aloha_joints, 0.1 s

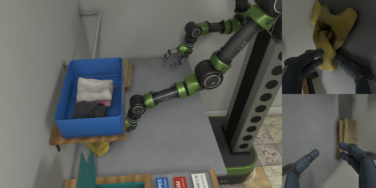R joints -17 -31 129 1 -88 14, 381 -148 141, 76 8 -64, 64 0 77, 43, tips 0 -30 146, 12 30 147, -12 30 147. L joints 5 24 49 -5 -54 13, 735 311 33, 83 24 -50, -48 -14 -86, 24, tips 0 20 145, 12 -21 146, -12 -20 146. Torso joints 667. Base. Camera 574 1041 1001, -1 -73 -68, -100 4 -3
[0.092, 0.426, 0.848, -0.079, -0.937, 0.231, 0.19, 0.000, 0.020, 0.145, 0.012, -0.021, 0.146, -0.012, -0.020, 0.146, -0.302, -0.542, 2.254, 0.009, -1.528, 0.242, 0.34, 0.000, -0.030, 0.146, 0.012, 0.030, 0.147, -0.012, 0.030, 0.147, 0.667, 0.000, 0.000, 0.000]

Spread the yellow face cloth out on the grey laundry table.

[0.091, 0.435, 0.820, -0.081, -0.915, 0.234, 0.00, 0.000, -0.001, 0.136, 0.012, -0.004, 0.140, -0.012, -0.002, 0.140, -0.302, -0.541, 2.253, 0.009, -1.529, 0.241, 0.34, 0.000, -0.030, 0.146, 0.012, 0.030, 0.147, -0.012, 0.030, 0.147, 0.667, 0.000, 0.000, 0.000]
